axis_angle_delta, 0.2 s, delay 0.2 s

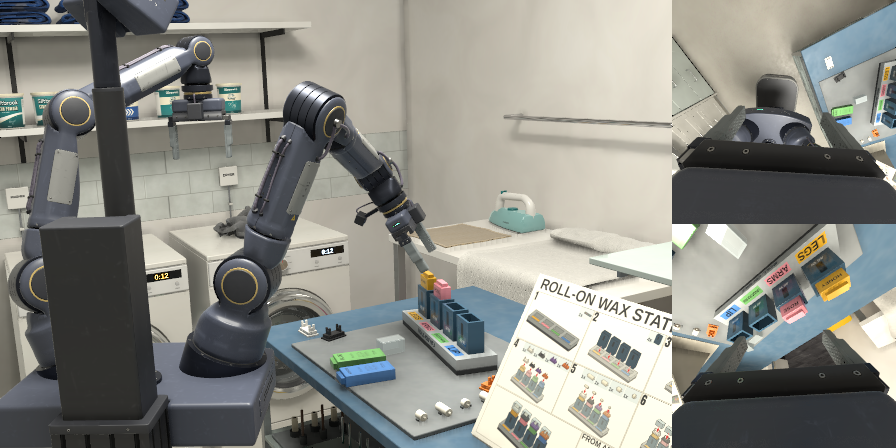R 323 -552 216, 2 -50 -86, 97 -20 14, 110. L 374 -56 457, 0 0 -100, 0 -100 0, 110. Base. Camera -1294 -471 622, 98 7 -20, 6 -100 -4

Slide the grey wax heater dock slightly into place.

right position: -2.0 -2.2 1.5; rotation: 0.45 -0.21 -0.87 17.2
left position: 0.0 0.0 0.0; rotation: -0.70 -0.71 0.07 0.1
base: 0.0 0.0 0.0
